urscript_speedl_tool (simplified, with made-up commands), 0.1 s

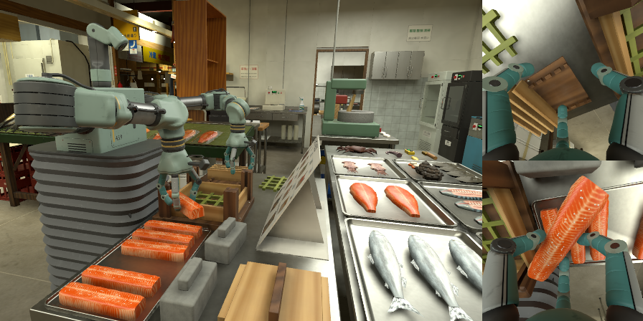R -166 305 755, 6 100 5, -80 7 -60, 49, tips 0 -37 147, 25 18 146, -25 18 146. L -12 317 1172, 0 100 -1, -29 -1 -96, 95, tips 0 56 147, 48 -28 147, -48 -28 147. Base. Camera 427, 0 24 97, 100 -1 0

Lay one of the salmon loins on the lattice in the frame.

right: speedl(in_tool([-0.108, -0.174, -0.039, 0.02, 0.05, 0.68]), a=5)
right: rq_move(193)
right: set_thumb([0.000, 0.000, 0.000])
right: set_index([0.000, 0.000, 0.000])
right: set_middle([0.000, 0.000, 0.000])
left: speedl(in_tool([0.158, -0.169, -0.002, 0.01, 0.00, 0.04]), a=5)
left: rq_move(83)
left: set_thumb([0.000, 0.000, 0.000])
left: set_index([0.000, 0.000, 0.000])
left: set_middle([0.000, 0.000, 0.000])
set_base([0.000, 0.000, 0.00])
